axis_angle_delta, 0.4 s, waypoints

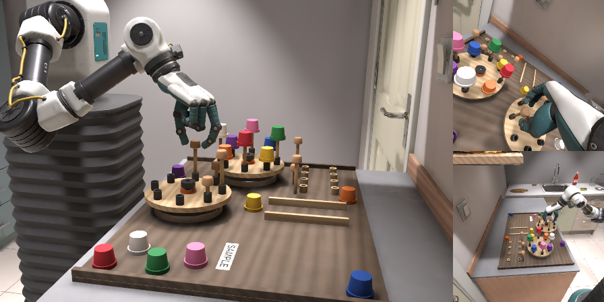R 475 -413 132, -1 -3 -100, 99 -17 0, 32, tips 15 23 124, 24 70 125, 6 71 125, -10 41 64, -22 40 57. Base. Camera 714 -1265 350, -19 95 -26, 98 20 0

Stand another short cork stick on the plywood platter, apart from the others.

position: 2.3 1.5 3.3; rotation: 0.03 0.00 1.00 5.9; gripper: 3.1; thumb: 0.0 0.1 0.0; index: 0.0 0.0 0.0; middle: 0.0 0.0 0.0; ring: 0.0 0.0 0.2; little: 0.1 0.0 0.2
base: 0.1 0.0 0.0
